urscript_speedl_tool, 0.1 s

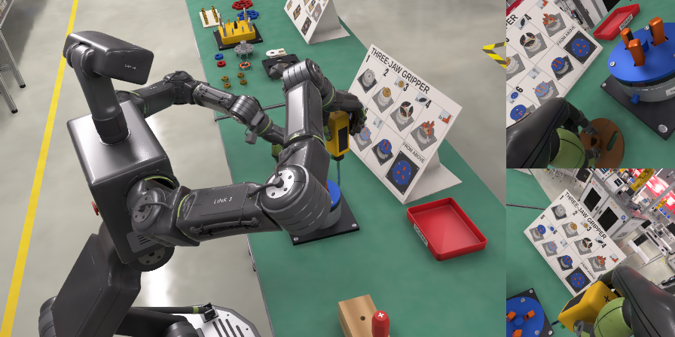R 111 695 962, 2 100 2, 76 -3 64, 35, tips 20 22 124, 20 73 126, 3 71 125, -13 65 121, -28 67 109. L -12 949 1165, 0 100 -1, -100 0 4, 6, tips 12 -32 124, 17 -62 126, 7 -44 67, -10 -40 60, -21 -40 54. Base. Camera 1003, -8 63 77, 99 12 0

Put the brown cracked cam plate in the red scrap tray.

speedl(in_tool([0.000, 0.000, 0.000, 0.00, 0.00, 0.00]), a=5) # right
rq_move(201) # right
set_thumb([0.000, 0.000, 0.000]) # right
set_index([0.000, 0.000, 0.000]) # right
set_middle([0.000, 0.000, 0.000]) # right
set_ring([0.000, 0.000, 0.000]) # right
set_little([0.000, 0.000, 0.000]) # right
speedl(in_tool([-0.124, -0.174, -0.066, -0.01, 0.00, -0.44]), a=5) # left
rq_move(255) # left
set_thumb([0.014, 0.002, -0.002]) # left
set_index([0.000, 0.000, 0.000]) # left
set_middle([0.000, 0.000, -0.009]) # left
set_ring([0.000, 0.000, 0.000]) # left
set_little([-0.003, -0.008, -0.011]) # left
set_base([0.000, 0.000, 0.00])
